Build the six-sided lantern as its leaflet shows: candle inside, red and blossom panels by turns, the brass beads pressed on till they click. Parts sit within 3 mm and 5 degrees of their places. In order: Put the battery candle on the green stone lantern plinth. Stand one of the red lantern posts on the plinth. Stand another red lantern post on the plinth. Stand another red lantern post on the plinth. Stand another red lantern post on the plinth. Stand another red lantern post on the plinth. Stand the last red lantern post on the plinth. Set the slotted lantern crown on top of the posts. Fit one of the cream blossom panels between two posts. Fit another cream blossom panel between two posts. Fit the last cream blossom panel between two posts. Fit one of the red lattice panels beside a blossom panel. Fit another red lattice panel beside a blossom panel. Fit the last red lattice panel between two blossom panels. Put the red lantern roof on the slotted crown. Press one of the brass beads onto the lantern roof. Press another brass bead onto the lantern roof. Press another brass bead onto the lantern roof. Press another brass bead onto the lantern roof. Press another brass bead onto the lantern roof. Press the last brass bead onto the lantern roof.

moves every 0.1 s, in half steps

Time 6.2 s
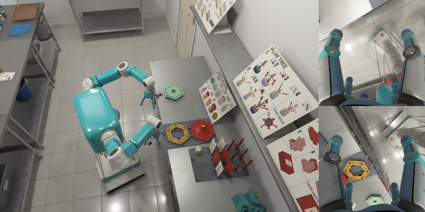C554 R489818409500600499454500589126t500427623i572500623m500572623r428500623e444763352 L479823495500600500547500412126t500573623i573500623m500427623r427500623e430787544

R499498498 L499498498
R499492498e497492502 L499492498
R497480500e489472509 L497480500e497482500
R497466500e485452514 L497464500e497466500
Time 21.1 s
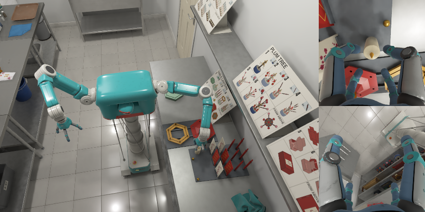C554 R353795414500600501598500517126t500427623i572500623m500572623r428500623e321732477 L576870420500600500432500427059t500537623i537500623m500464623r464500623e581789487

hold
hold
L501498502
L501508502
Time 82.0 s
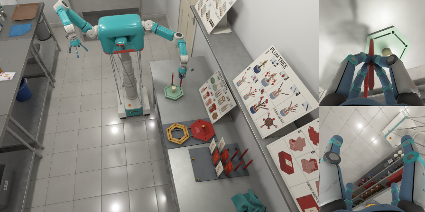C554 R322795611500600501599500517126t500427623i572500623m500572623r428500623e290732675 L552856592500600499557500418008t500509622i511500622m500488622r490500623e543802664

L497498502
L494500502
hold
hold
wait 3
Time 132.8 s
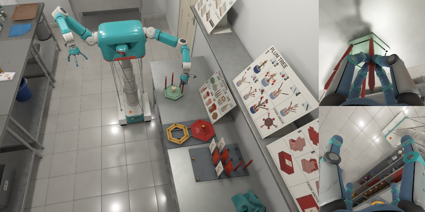C554 R327795584500600501599500517126t500427623i572500623m500572623r428500623e295732648 L555857571498600500557501418008t500510622i511500622m500489622r490500622e550804643

L500506500i478504486r521504487
L500508500i478504486r521504487
L500508500i478504486r521504487
L500508500i478504486m500520487r521504487
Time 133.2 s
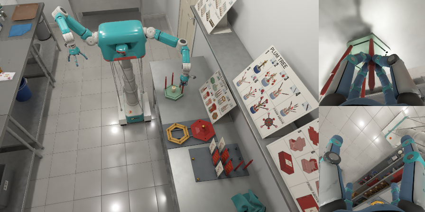C554 R327795584500600501599500517126t500427623i572500623m500572623r428500623e295732648 L555859571498600499557501418008t500510622i511500622m500489622r490500622e550805643

L498510501i478504486r521504487
L500510503i478504486r521504487
L500508503i478504486r521504487
L500506500i478504486r521504487
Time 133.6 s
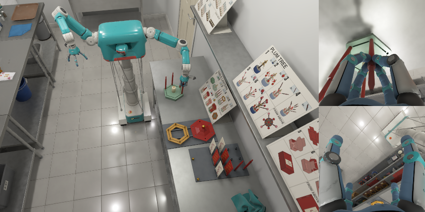C554 R326795584500600501599500517126t500427623i572500623m500572623r428500623e295732648 L555861571498600499557501418008t500510622i511500622m500489622r490500622e550806643

L500502500t500484490i478504486r521504487
Li478504486r521504487
Li478504486r521504487
Li478504486r521504487
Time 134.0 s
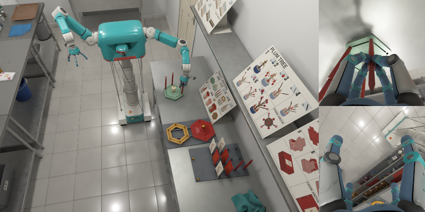C554 R326795584500600501599500517126t500427623i572500623m500572623r428500623e295732648 L555861571498600499557501418008t500510622i511500622m500489622r490500622e550806643

L500498500i478504486r521504487
Li478504486r521505487
Li478504486r521505487
Li478504486r521505487
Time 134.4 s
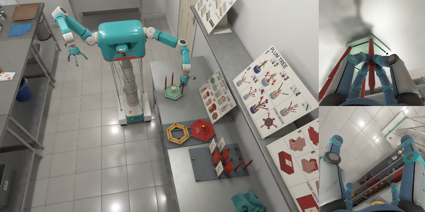C554 R326795584500600501599500517126t500427623i572500623m500572623r428500623e295732648 L555861571498600499557501418008t500510622i511500622m500489622r490500622e550806643

Li479503486m500519487r520503487
L500500503t500492496i489502495m500510495r510502495
L500500503500498500500t500501500i500500501m500500501r500500501
L500500503500496500500t500502500i502500500m500499500r498500500
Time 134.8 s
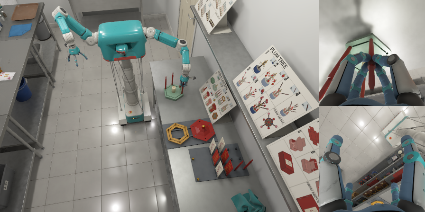C554 R326795584500600501599500517126t500427623i572500623m500572623r428500623e295732648 L555861571498600499558501418010t500511623i512500623m500488623r489500623e550806643

Lt500503500i503500500m500497500r497500500
L501480502t500503500i503500499m500496499r497500499
L501446502t500506500i506500500m500493500r493500500
L509422508500502500500m500495500
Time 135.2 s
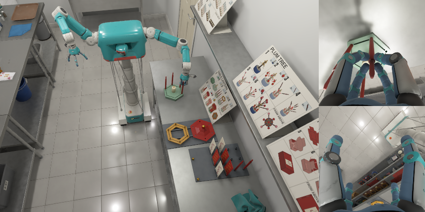C554 R327795584500600501599500517126t500427623i572500623m500572623r428500623e295732648 L555854571498600499558501419019t500516623i516500623m500483622r484500623e550804643

L521414521t500504500
L543430540502500499500t500502500
L565454559502498499500
L578472572500496500500m500499501r499500500
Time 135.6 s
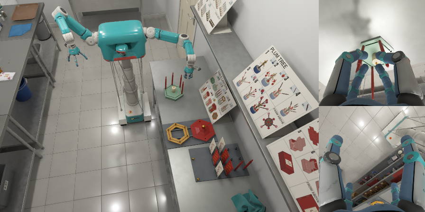C554 R326795584500600501599500517126t500427623i572500623m500572623r428500623e295732648 L566841581498600500559501419024t500519623i519500623m500481622r481500623e554796650

L580476575499496498500
L579476573500496497500t500501501
L576476570502496499500
L579476570500496500500
